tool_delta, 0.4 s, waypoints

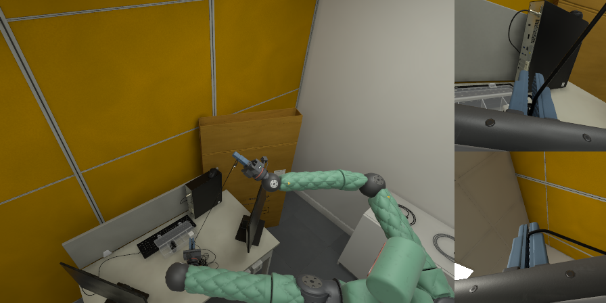R 42 722 870, -78 -57 26, -36 75 55, 2. L -226 1525 948, -13 -13 98, 99 0 14, 8. Camera 1702, 0 63 78, 100 -1 0

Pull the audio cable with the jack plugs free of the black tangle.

R504491504501500500498 L499500500500500500501
